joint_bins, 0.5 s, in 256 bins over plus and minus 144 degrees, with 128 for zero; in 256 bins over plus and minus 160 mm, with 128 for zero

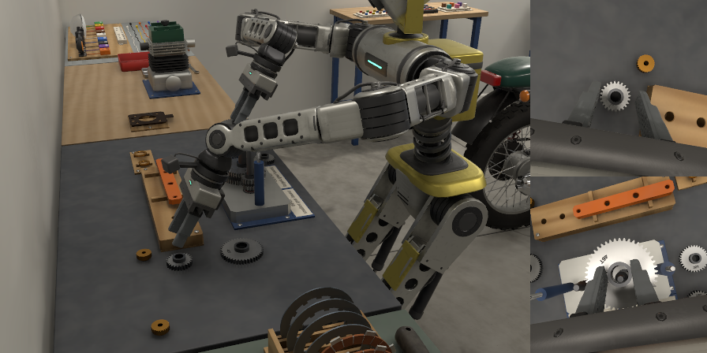R joints 96 25 -83 117 -111 96 89, 435 -41 190, 50 1 -86, 2 -100 0, 30. L joints 98 40 -113 80 -104 52 50, 624 248 71, 50 1 -86, 2 -100 0, 46. Torso joints 369. Base. Camera 710 1248 648, -23 -88 -42, -97 26 -1

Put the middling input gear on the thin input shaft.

128 127 128 129 128 128 129 0 128 128 128 128 128 128 128 106 128 128 128 128
